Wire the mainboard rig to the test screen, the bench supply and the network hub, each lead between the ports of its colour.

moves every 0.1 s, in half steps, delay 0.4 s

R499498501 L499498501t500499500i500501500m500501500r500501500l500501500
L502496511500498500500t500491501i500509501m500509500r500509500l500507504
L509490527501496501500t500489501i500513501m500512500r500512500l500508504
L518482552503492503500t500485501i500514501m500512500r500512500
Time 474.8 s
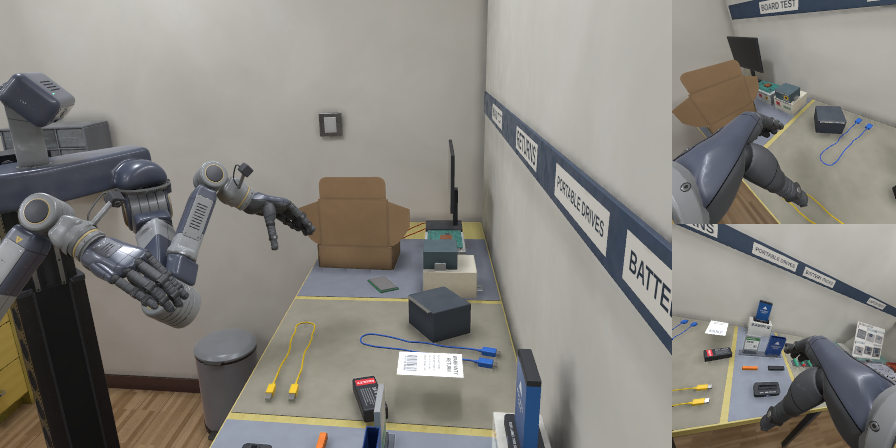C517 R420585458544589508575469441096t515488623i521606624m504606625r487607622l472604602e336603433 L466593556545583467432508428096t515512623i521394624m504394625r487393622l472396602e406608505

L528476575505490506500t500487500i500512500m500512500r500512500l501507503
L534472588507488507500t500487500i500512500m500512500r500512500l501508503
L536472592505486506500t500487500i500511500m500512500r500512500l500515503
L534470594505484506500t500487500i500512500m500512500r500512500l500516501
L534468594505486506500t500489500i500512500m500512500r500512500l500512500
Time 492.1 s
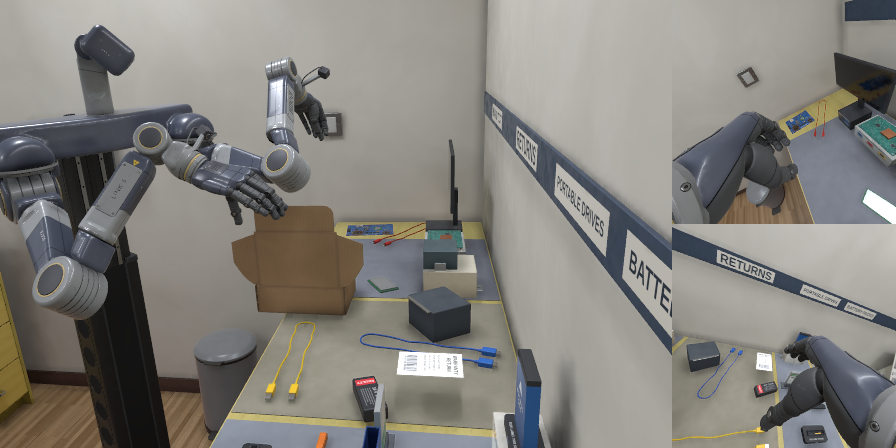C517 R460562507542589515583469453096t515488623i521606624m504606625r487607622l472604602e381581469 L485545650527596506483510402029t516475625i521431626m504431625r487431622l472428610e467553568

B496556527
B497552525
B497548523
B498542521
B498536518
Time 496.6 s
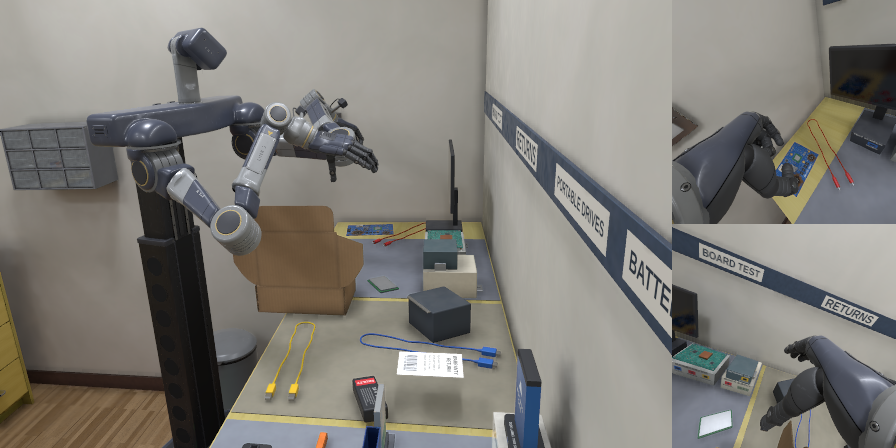C517 R505562591538589524591469473096t515488623i521606624m504606625r487607622l472604602e437581537 L510575727527595484434506425017t516477607i517433608m506457574r490460566l478461560e497556650

L518546484497536500500t500501500i500499500l500501500e504510513
L516548485497536500500t500499500i500499500l500501500e505490514
L519546485497536500500l500500501e505490517
L519546485497534500500e503506519
L518546484497534500500e502516517
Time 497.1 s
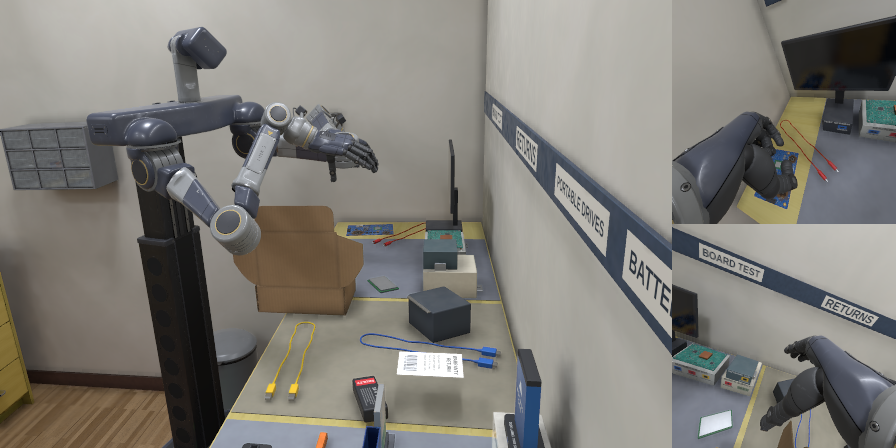C517 R505562591538589524591469473096t515488623i521606624m504606625r487607622l472604602e436581537 L516589722519595474412504452012t517473606i517435608m506457574r490460566l479461560e498559655

L518546484499536501500e502506517
L519546485499536501500e503498519
L516546485499534501500
L518544484499536501500
L518544484497536500500
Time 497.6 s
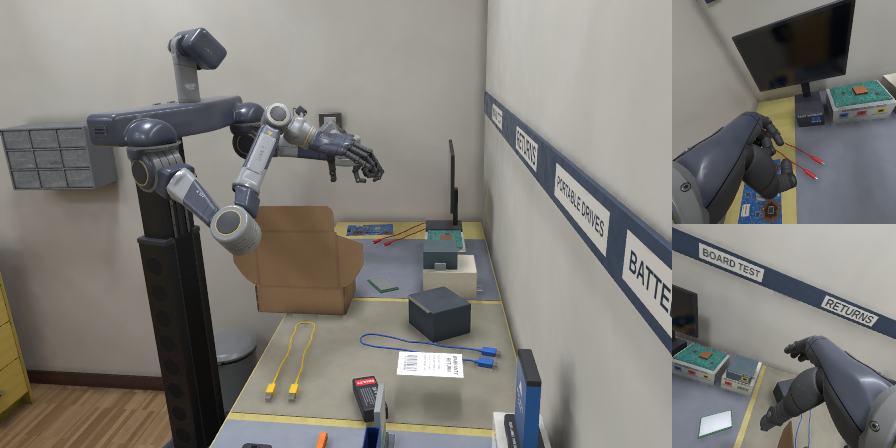C517 R505562591538589524591469473096t515488623i521606624m504606625r487607622l472604602e437581537 L521602718508594466401503485012t517472606i517434608m506457574r490460566l478461560e500560661

L518546484496536501500
L519544485499534501500
L519544482499534501500
L519546482499536501500e496520522
L518548481499536501500
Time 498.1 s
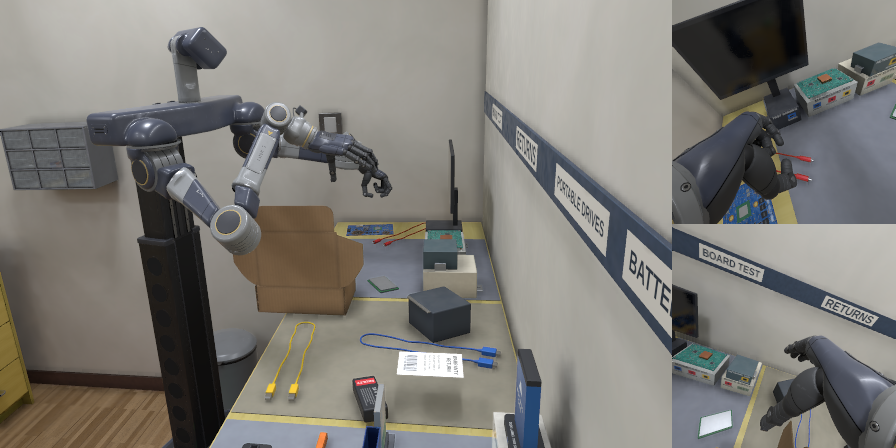C517 R505562591538589524591469473096t515488623i521606624m504606625r487607622l472604602e436581537 L526616713494593464402501520011t517472606i517434608m506457574r490460566l478461560e500565666

L516552482499534501500
L514562482499532501500
L511572479497528500500
L502566482499518499500
L495548488e493518507
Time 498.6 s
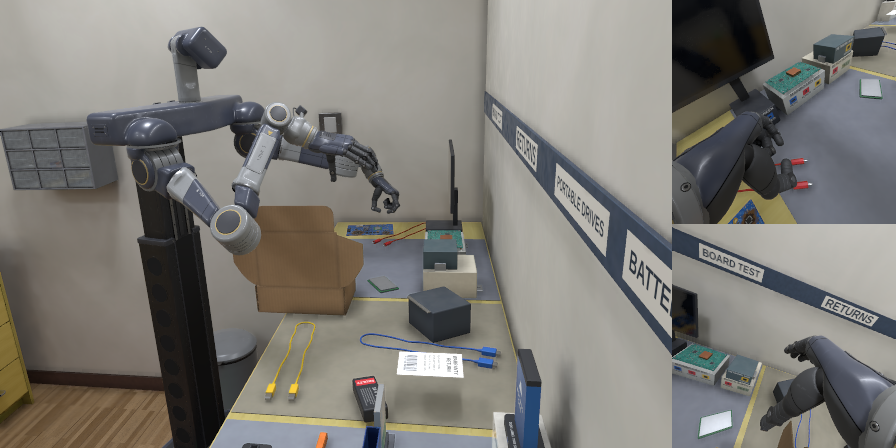C517 R505562591538589524591469473096t515488623i521606624m504606625r487607622l472604602e436581537 L532629709479592466415500552011t517472606i517434608m506457574r490460566l478461560e499572673

L495526494
L494508497
L496500498
hold
hold
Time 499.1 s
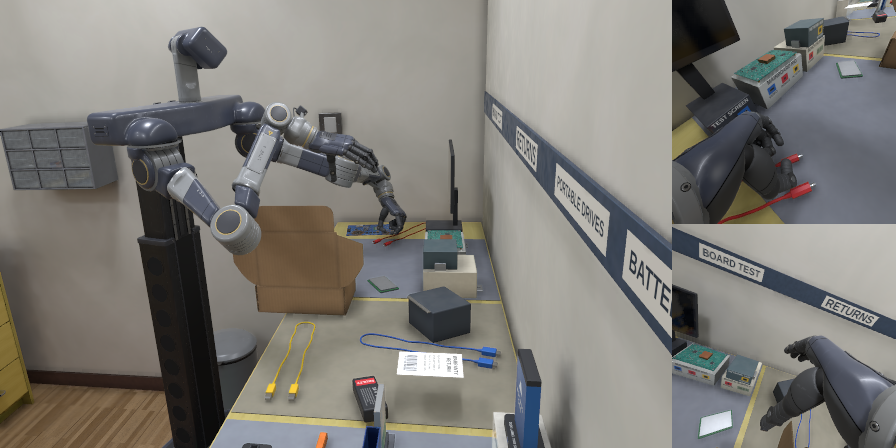C517 R505562591538589524591469473096t515488623i521606624m504606625r487607622l472604602e436581537 L534647705472591470428500569011t517472606i517434608m506457574r490460566l478461560e496580678

hold
Le496510498
Le487532501
Le482540501
Le480538502
L497498500500500500500e478538506
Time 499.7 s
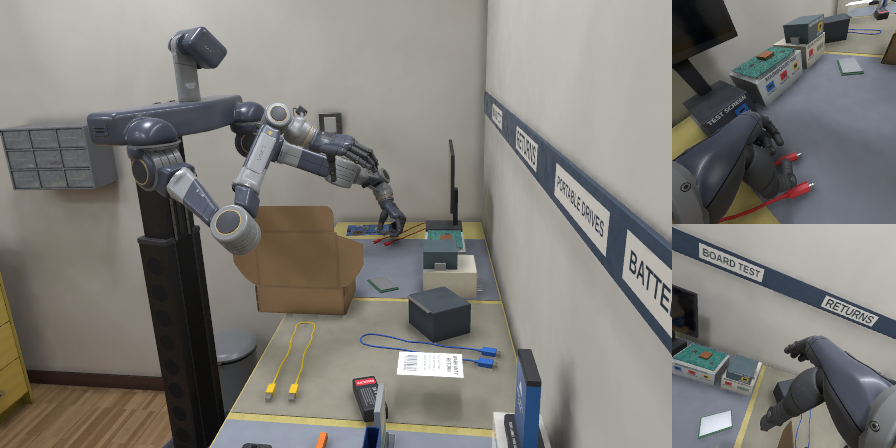C517 R505562591538589524591469473096t515488623i521606624m504606625r487607622l472604602e436581537 L534648705472591470427500569011t517472606i517434608m506457574r490460566l478461560e496580678

Le477536510
Le477534510
Le477532513
Le478528512
hold
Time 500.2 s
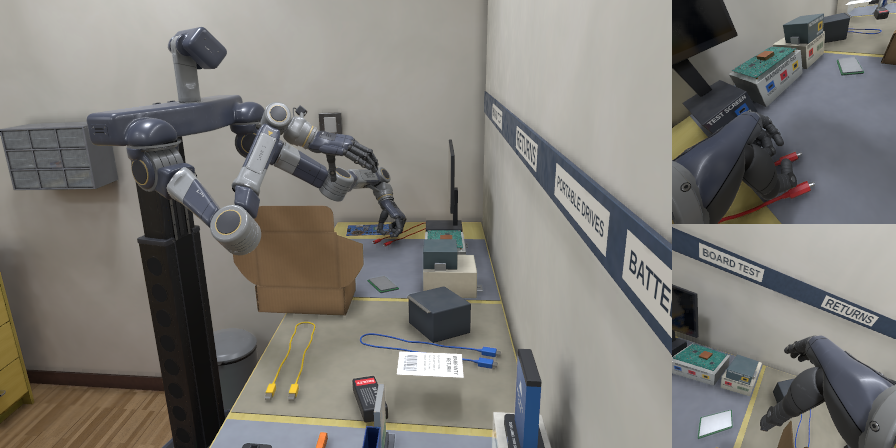C517 R505562591538589524591469473096t515488623i521606624m504606625r487607622l472604602e436581537 L534648705472591470427500569011t517472606i517434608m506457574r490460566l478461560e491590679

hold
hold
L491498502
L484498509
L475498517
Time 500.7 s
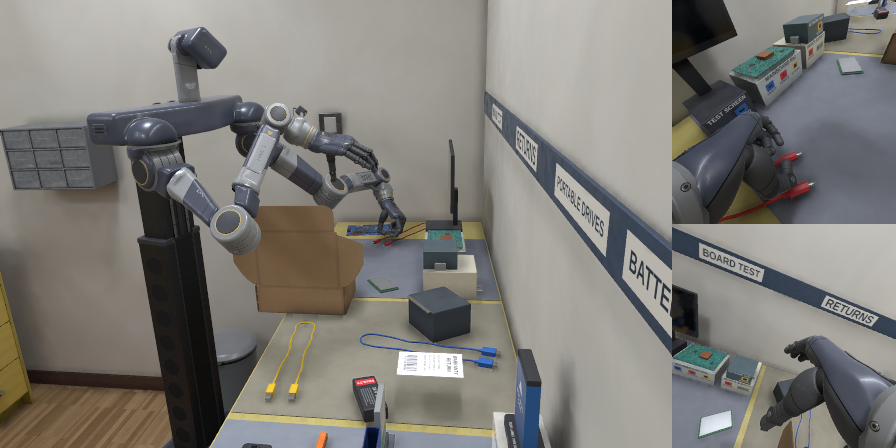C517 R505562591538589524591469473096t515488623i521606624m504606625r487607622l472604602e436581537 L534648705472591470427500569011t517472606i517434608m506457574r490460566l478461560e485598681

L468498521
L465500524
L468504524500498500500
L477518516
L484530509
L481526512
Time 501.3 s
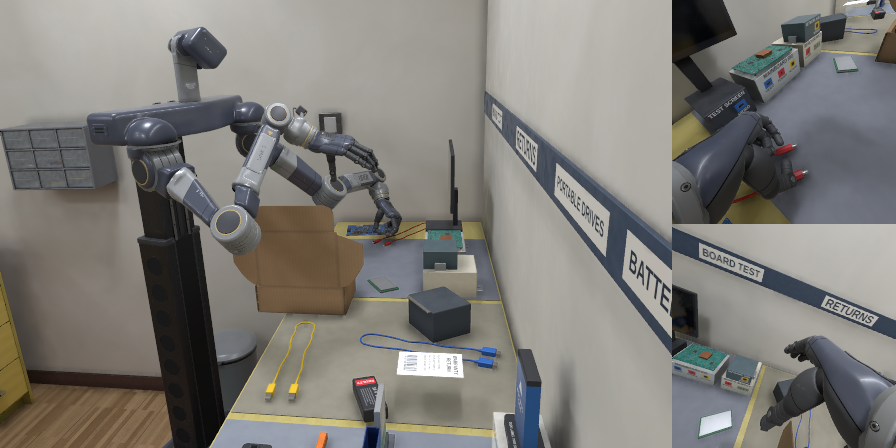C517 R505562591538589524591469473096t515488623i521606624m504606625r487607622l472604602e436581537 L528648709472591470427500569011t517472606i517434608m506457574r490460566l478461560e484599683

L478514517
L479498516
L484482512
L496470501
L509468489
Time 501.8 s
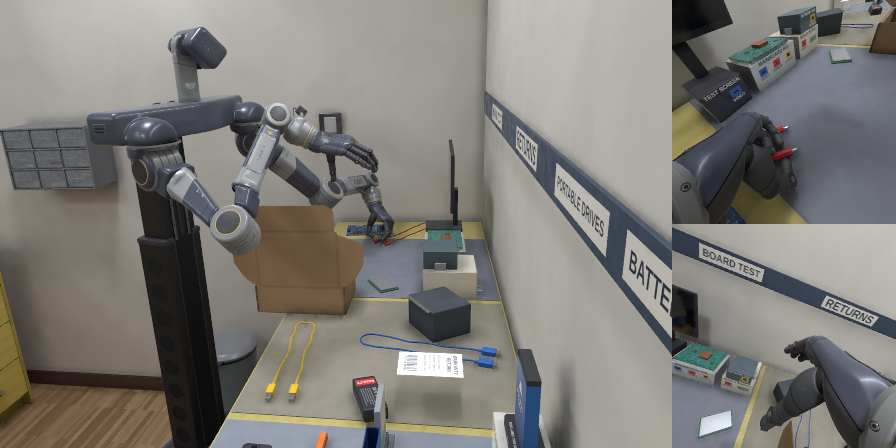C517 R505562591538589524591469473096t515488623i521606624m504606625r487607622l472604602e436581537 L523653713472591470427500568011t517472606i517434608m506457574r490460566l478461560e481602685

L521478478
L527490473
L528496472500502500500
L530498470
L528498472
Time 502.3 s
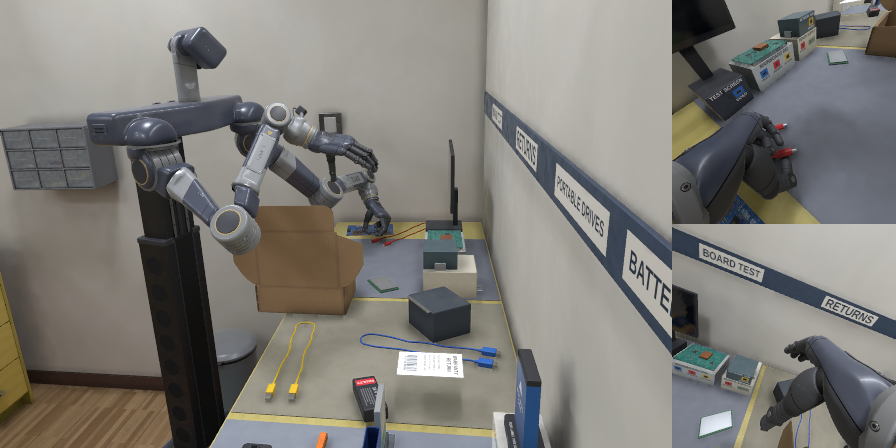C517 R505562591538589524591469473096t515488623i521606624m504606625r487607622l472604602e436581537 L521649715472591470427500568012t517472606i517434608m506457574r490460566l478461560e482601686

L527498473
L521498478
L512498484
hold
L500498497
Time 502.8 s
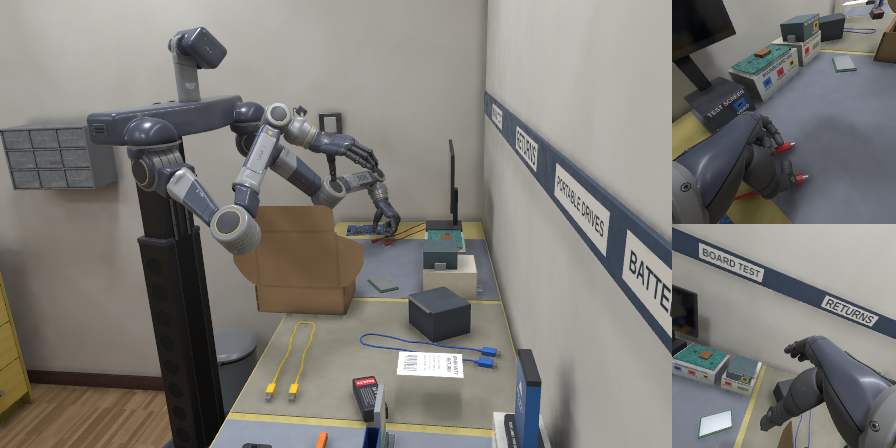C517 R505562591538589524591469473096t515488623i521606624m504606625r487607622l472604602e436581537 L530648707472591470427500569012t517472606i517434608m506457574r490460566l478461560e484599682

hold
hold
hold
L496504498
L497510497
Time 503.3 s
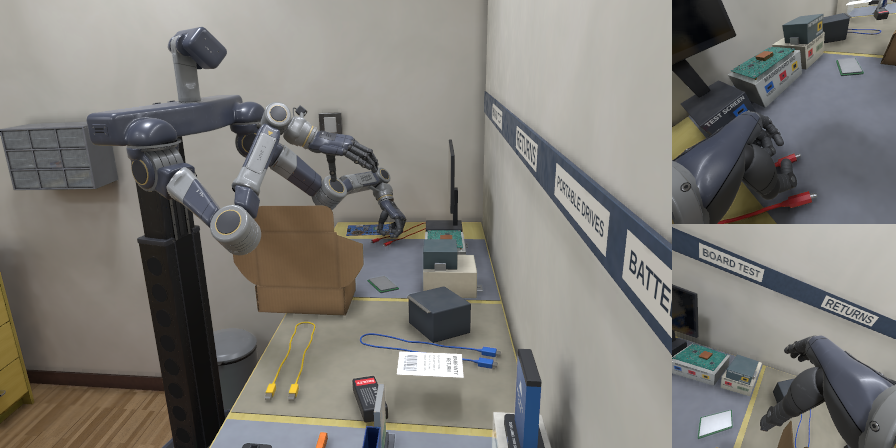C517 R505562591538589524591469473096t515488623i521606624m504606625r487607622l472604602e436581537 L534648704472591470427500569012t517472606i517434608m506457574r490460566l478461560e484599681

L497520497
L497526497
L497524497
L497514497
L497506497
L497500500
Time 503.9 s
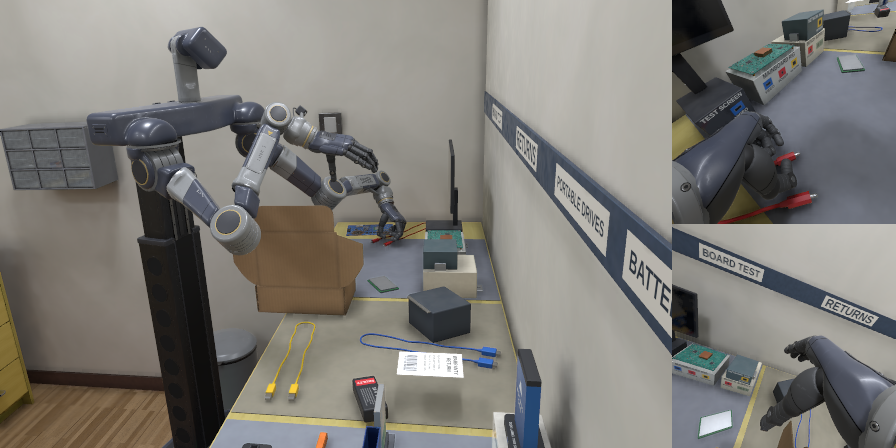C517 R505562591538589524591469473096t515488623i521606624m504606625r487607622l472604602e436581537 L534652703472591470427500569012t517472606i517434608m506457574r490460566l478461560e484599681

L497498500
hold
hold
L497500500
L497502500
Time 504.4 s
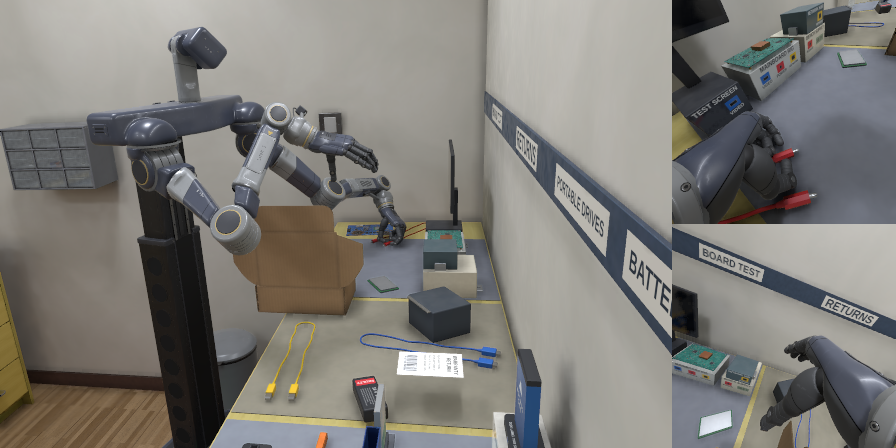C517 R505562591538589524591469473096t515488623i521606624m504606625r487607622l472604602e436581537 L534655703472591470427500569012t517472606i517434608m506457574r490460566l478461560e483600682

L497502500
hold
hold
L497500497
L497504497
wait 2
Lt500496500i500504500
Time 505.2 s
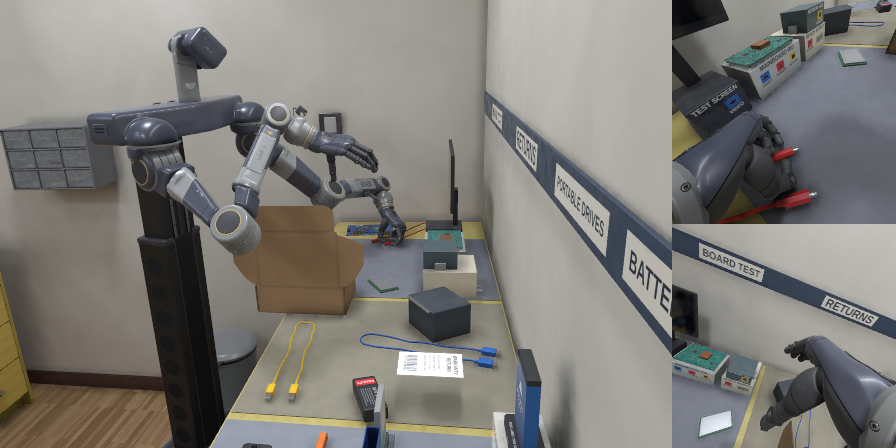C517 R505562591538589524591469473096t515488623i521606624m504606625r487607622l472604602e436581537 L534656703472591470427500569012t517472606i517434608m506457574r490460566l478461560e483600682

Lt500495500i500505500
hold
Lt500501500i501505500
Lt500503500i501505500
Li501505500
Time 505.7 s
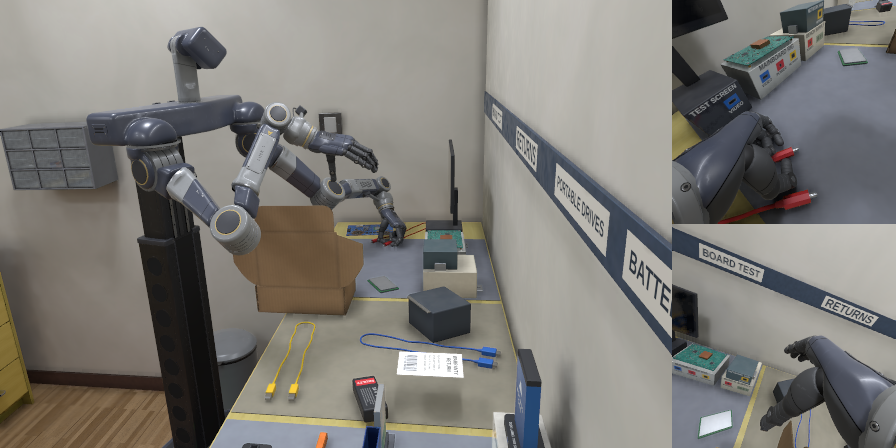C517 R505562591538589524591469473096t515488623i521606624m504606625r487607622l472604602e436581537 L534656703472591470427500569010t517470606i517435608m506457574r490460566l478461560e483600682

Li500505500
Li500505500
Li500505500
Li501505500
Lt500498500i500501499l500500499
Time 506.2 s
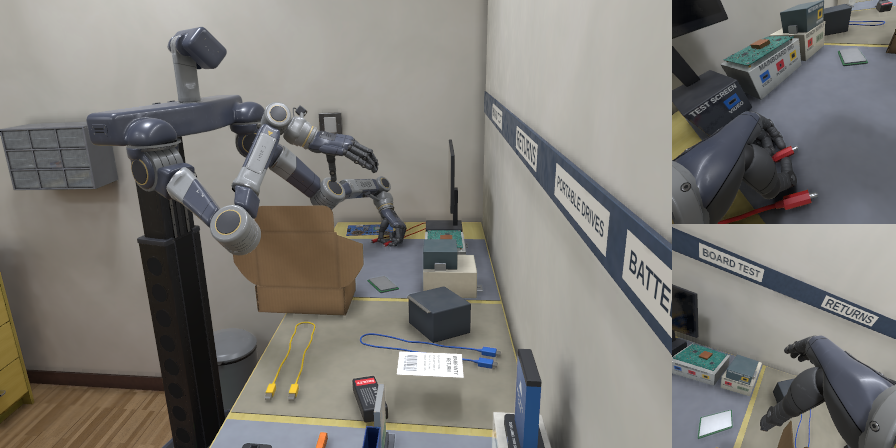C517 R505562591538589524591469473096t515488623i521606624m504606625r487607622l472604602e436581537 L534656703472591470427500569006t518470606i519442608m506457574r490460566l478461560e483600682

Lt500495498i501503497m500500498r500500497l501500497
Lt500494498m500500497
Li501504497r500500497
Lt500498499i501504498m500500497r500500497l501500497
Lt500498499m500500497
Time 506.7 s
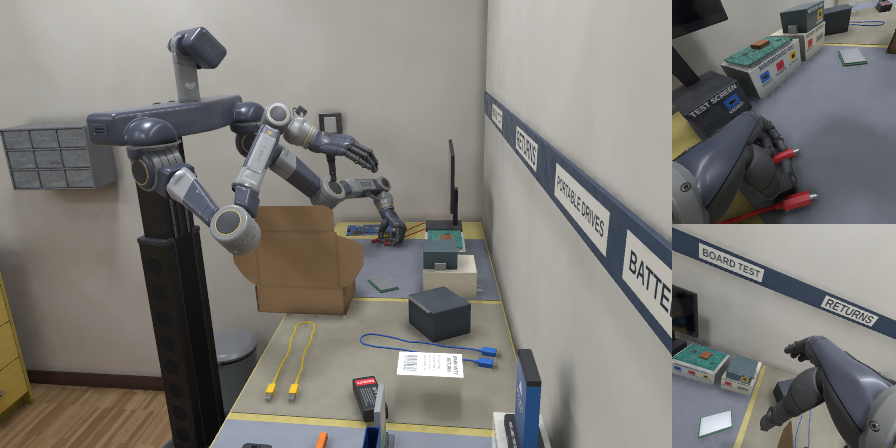C517 R505562591538589524591469473096t515488623i521606624m504606625r487607622l472604602e436581537 L534656703472591470427500569005t518471606i519446608m506457574r490460566l478461560e483600682

Li501506498m500500497r500500497
Lt500496498i501508496m500500497r500500497l500500498
L499494499t500491496i501512494m500500497
L499488499t500489494i502514492m500500497r500499497l500499498
L499474499t500492495i501512492m500500497l500499498
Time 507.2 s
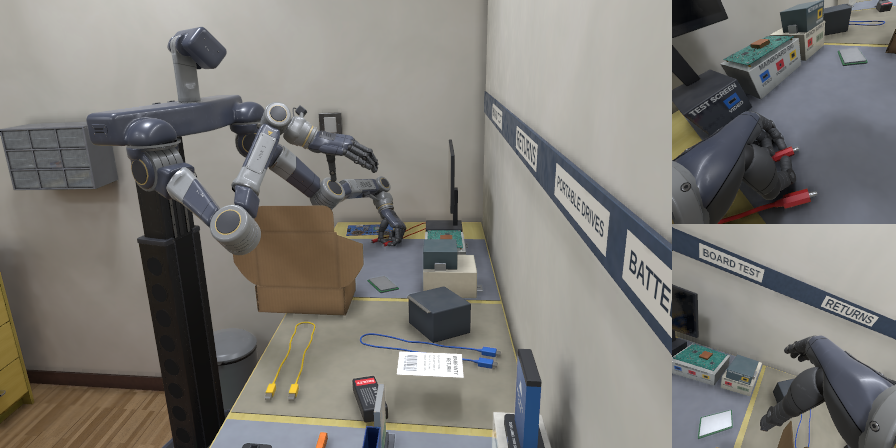C517 R505562591538589524591469473096t515488623i521606624m504606625r487607622l472604602e436581537 L534656703472591470427500569002t518468606i519445608m506457569r490460561l479461555e483600682

L497462497500498500500t501496497i499508495e509490486
L496448493500488500500t501497498i500507496m500499498r500499498l500499499e508492471
L496442484500478500500l500499499
L497452479500470500500m500499499r500499499
L498464477500466500500t501496496i502509495r499498499l500499499
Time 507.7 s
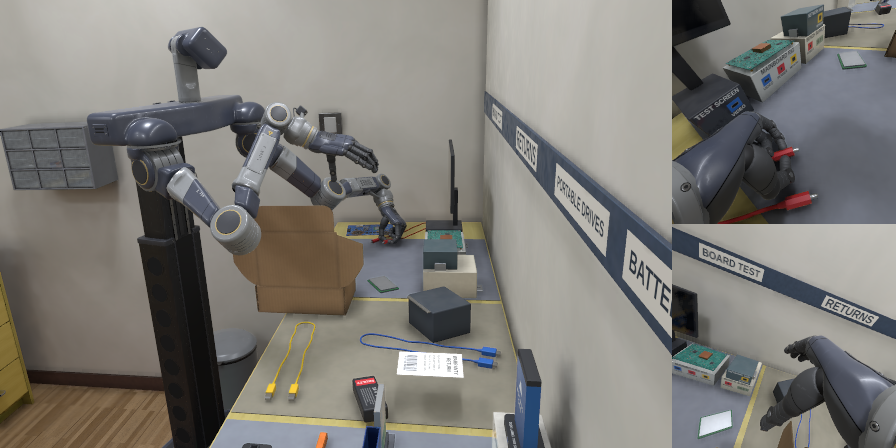C517 R505562591538589524591469473096t515488623i521606624m504606625r487607622l472604602e436581537 L534653703472591470427500569001t517467606i519445608m506456565r490459558l479460552e483600682

L498470477500464500500t501494496i502510494
L498474477500464500500t500493495i502511493
L498476477500466500500t500497498i501508496
L495478477500466500500e484502447
L495478477500464500500
